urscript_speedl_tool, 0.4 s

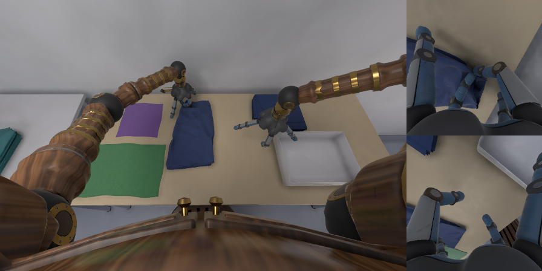R 309 739 391, 0 100 -1, -22 -1 -98, 70, tips 0 -45 179, 146 0 158, 0 45 179, -146 0 157. L -130 869 693, 0 100 0, -81 0 59, 0, tips 0 11 174, 124 0 174, 0 -7 172, -116 0 177. Base. Camera 1704, 0 89 46, 100 0 0

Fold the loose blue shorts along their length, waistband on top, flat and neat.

speedl(in_tool([0.000, 0.000, 0.000, 0.00, 0.00, 0.00]), a=5) # right
rq_move(163) # right
set_thumb([0.000, 0.000, 0.000]) # right
set_index([0.000, 0.000, 0.000]) # right
set_middle([0.000, 0.000, 0.000]) # right
set_ring([0.000, 0.000, 0.000]) # right
speedl(in_tool([-0.002, 0.010, 0.004, 0.00, 0.00, 0.00]), a=5) # left
rq_move(252) # left
set_thumb([0.000, 0.059, 0.037]) # left
set_index([0.022, 0.000, -0.016]) # left
set_middle([-0.001, -0.079, 0.057]) # left
set_ring([-0.054, 0.000, -0.032]) # left
set_base([0.000, 0.000, 0.000])
